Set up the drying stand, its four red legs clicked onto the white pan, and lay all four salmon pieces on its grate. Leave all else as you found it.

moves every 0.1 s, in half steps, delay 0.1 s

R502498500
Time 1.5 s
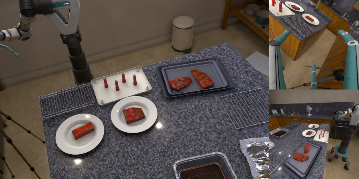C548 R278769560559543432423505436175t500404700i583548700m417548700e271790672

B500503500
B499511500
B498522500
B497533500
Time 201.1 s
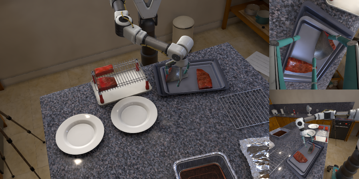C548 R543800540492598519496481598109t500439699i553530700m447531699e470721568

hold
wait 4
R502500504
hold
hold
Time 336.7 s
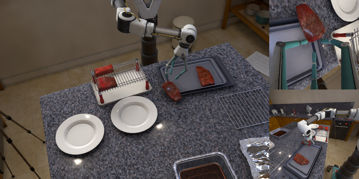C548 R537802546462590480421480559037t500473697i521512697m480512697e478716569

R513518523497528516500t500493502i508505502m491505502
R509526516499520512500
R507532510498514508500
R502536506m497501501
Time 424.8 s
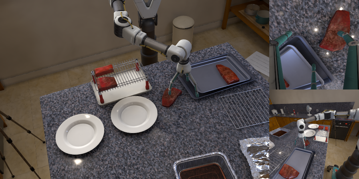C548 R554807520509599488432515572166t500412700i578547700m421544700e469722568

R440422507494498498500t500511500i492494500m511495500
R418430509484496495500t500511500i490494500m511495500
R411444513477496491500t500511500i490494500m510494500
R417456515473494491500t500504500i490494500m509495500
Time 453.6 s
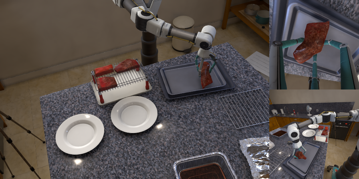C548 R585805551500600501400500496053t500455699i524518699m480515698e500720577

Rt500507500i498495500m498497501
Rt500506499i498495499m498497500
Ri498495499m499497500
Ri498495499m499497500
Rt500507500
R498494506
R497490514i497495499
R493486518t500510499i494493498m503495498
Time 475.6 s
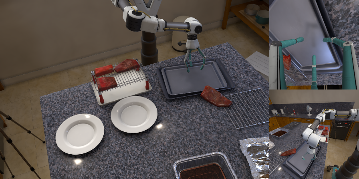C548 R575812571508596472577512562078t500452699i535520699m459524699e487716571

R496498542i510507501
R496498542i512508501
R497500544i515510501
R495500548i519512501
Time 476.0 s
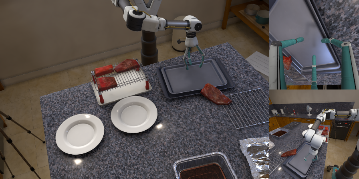C548 R574811576508596471577512562074t500452699i531517699m459524699e488715572

R497500544i521513500
R496502538i520512500
R497502526i520512500
R499502518i519511500
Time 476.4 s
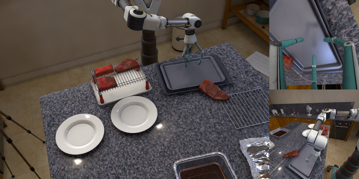C548 R573811583508596472577512562082t500452699i540524699m459524699e489715572

hold
Ri515508500
hold
Ri512507501
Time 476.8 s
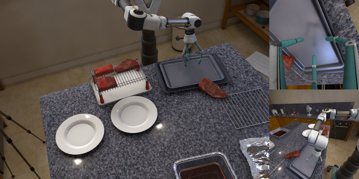C548 R573811584508596472577512563086t500452699i545526699m459524699e489715572

Ri511506501
Ri510506501
Ri509505500
Ri508505500
Ri507504500
Ri506504500
Ri505503500
hold
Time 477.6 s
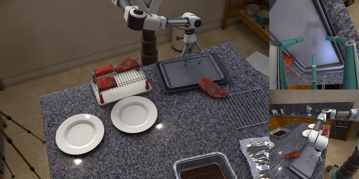C548 R573811584508596473577512563086t500452699i546527700m459524699e489715572

Ri504502500
Ri503502500
Ri502501500
R504492496i501501500
R507468480i501501500
R509446455498498502500i499500500
R514438427500496502500i496498499
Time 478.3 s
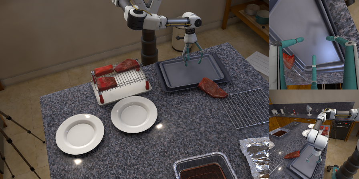C548 R574808582508596472577512563087t500452699i547527700m459524699e489714572

R517452405500492502500
R522474389502490504500i497498500
R521492383502488504500
R523502380504486504500
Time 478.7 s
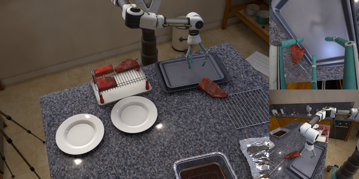C548 R576801565507596474574513566084t500452699i543525699m459524699e486711571

R523504378502486504500
R521506379502486504500
R521506383502486504500
R520504391502486504500
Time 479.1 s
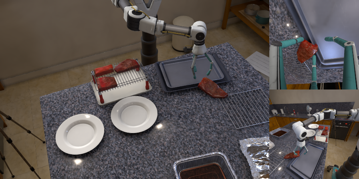C548 R580802543506597477567513573083t500452699i542525700m459524699e488715572

R517504407500488502500
R514502429500492502500
R509500453498494500500
R507500478
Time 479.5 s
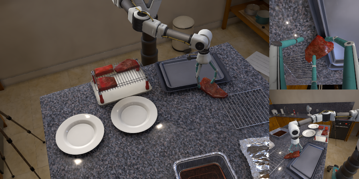C548 R583803526506598479562513577083t500452699i542525700m459524699e496720575

hold
hold
R500498502
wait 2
R496498502 B500501501
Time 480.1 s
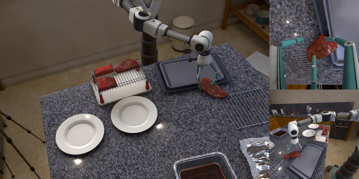C548 R583804525506597478561513578083t500452699i542525700m459524699e497720575

R492498500 B500502501
R488498499 B499504502
R486498497500502500500 B499505503
R482498495 B499506504
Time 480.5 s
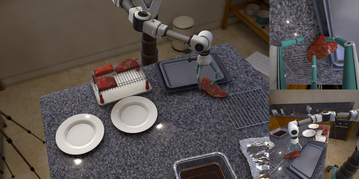C548 R582804525506597478561513578083t500452699i542525700m459524699e496720575

R478498493500502502500 B500507504
R471498492500502502500 B500509504
R465498490500504500500 B499510505
R461498488 B498511506
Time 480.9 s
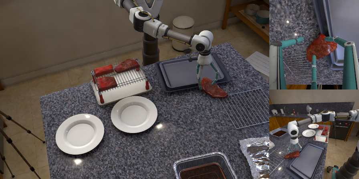C548 R583804525506597478561513578083t500452699i542525700m459524699e497719574

R457498488500504500500 B499511507
R455498487 B499512507
R451500483500504500500 B499513508
R449498485500504500500 B498514508
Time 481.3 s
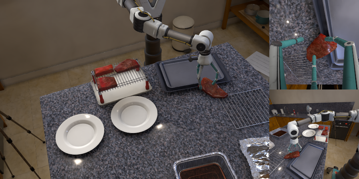C548 R584804525506597479561513578083t500452699i542525700m459524699e497719572

R447496485 B498515509
R443496483500504502500 B498516509
R441498481500504502500 B499516509
R439498479500506500500 B499516509
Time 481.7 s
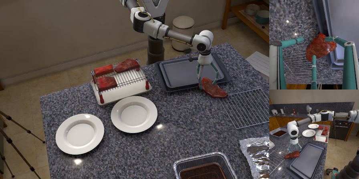C548 R584804526506597478561513578083t500452699i542525700m459524699e497718571

R437498480 B498516510
R435498480500506500500 B498517510
R437498482e449494491 B498517510
R439498479500504502500e452492493 B499517510
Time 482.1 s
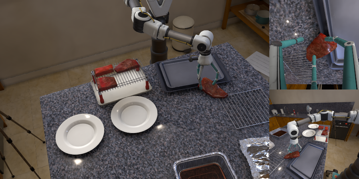C548 R584804526506597478561513578083t500452699i542525700m459524699e497717570

R439498479500504502500 B498517510
R437498482500506500500 B498517509
R437498482 B498516509
R439496481500504500500 B499516509
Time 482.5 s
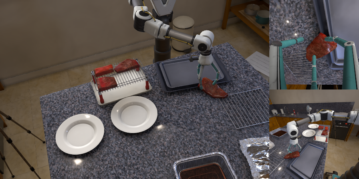C548 R584804526506597478561514578083t500452699i542525700m459524699e498716571

R441498479500504500500 B499515509
R443498481500506500500 B499515509
R447498483 B498514509
R449496485500504500500 B498514508
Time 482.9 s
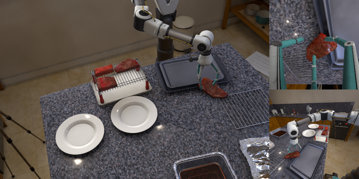C548 R584804525506597478561513578083t500452699i542525700m459524699e497716571

R451496487500504502500 B499513507
R455498487 B499512507
R459500488 B499511506
R461498490500502500500 B499510506
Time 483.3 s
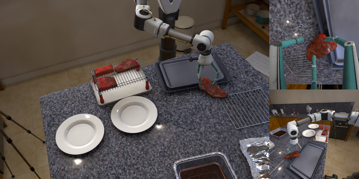C548 R584804525506597478561514578083t500452699i542525700m459524699e498715573

R465496490500504500500 B499509505
R471496492 B499507504
R476498493 B499506504
R480498495500502500500 B500505503
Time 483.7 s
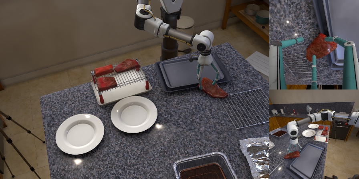C548 R584804525506597478561514578083t500452699i542525700m459524699e498715574

R484498497 B500504502
R490498499 B500503502
hold
hold
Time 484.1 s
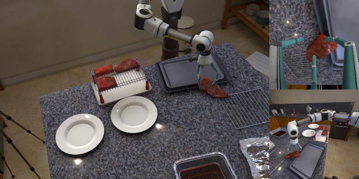C548 R584804525506597479561513578083t500452699i542525700m459524699e498715574

hold
R490504503500502496500
R482510505499502490500t500499500m499501500
R476518503499502486500
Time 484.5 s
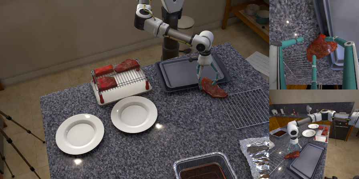C548 R583804525507597478562513578083t500452699i542525700m459524699e496716574

R478524503501502484500
R486528501501500486500
R494530502503500488500
R500528502504500492500
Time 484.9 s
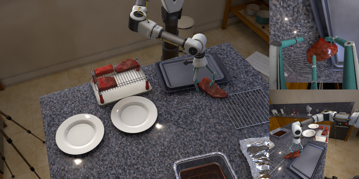C548 R580809525516596479563507577084t500451699i542525700m458525699e488720575

R502524502504502496500
R508518504504508502500
R514514505507512510500i502501500
R518512507509516518500i504503500
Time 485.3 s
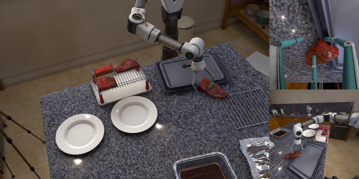C548 R580813525517597481565503576082t500451699i539521699m458525699e491722575

R518512507509516522500i505505500
R516514507509512524500
R514514505507506524500i506509501
R510516503507502522500i507511501m498500501
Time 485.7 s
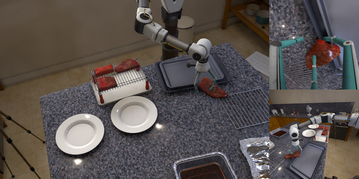C548 R582815525504599487570507571079t500451699i539518699m459524699e503722574

R508516504505502520500i508512501m497500501
R506516506503502514500i508513501
Ri509513501m495501502
Ri510513501m494501502
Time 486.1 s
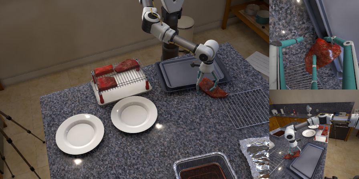C548 R583815525495599490570511571079t500451699i539520699m461523698e510722574

Ri510514500m493502502
Ri511514500m492502502
Ri511515500m491502502
R500520506505502510500i512515500
R502524506507502516500i513516500m490503502
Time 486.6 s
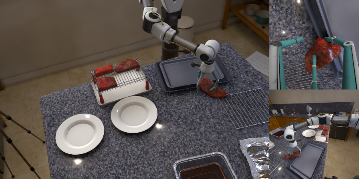C548 R582815525495599489570511571080t500451699i539521699m461524699e510722574

R506528504511502519500
R504532504511502519500t500499500i515516500m488503503
R500532508509506516500i515515500m487504503
R497530510507508512500t500499500i515515500m485505504
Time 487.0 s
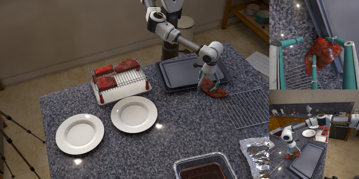C548 R583816525489599494569512571081t500451699i541524700m462523698e518723575

R493530510504512508500t500497500i517516499m481508504
R491530511504512508500t500499500i515514499
R491530513502512508500t500496500i519516498m477510503
R491530513502512508500t500499500i517513498
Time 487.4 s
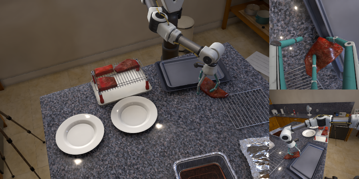C548 R583816525488599497573510568085t500449699i543527700m461523698e519724575

R491530513502512508500t500495500i522515498m473511502
R491530513504510508500t500499500i519513498m476509502
R493530512505510510500t500494500i524515497m471511501
R493530512505510510500t500499500i522513497m475508501
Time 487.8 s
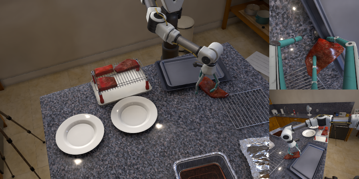C548 R582816526490599498577509563094t500445699i545530700m456528698e517724575

R493530512505510510500t500494500i527515496m470510500
R493530512505508510500t500499500i524513497m474508501
R493530512505508510500t500494500i530515496m469510500
R493530512505508510500t500499500i527513496m473507500
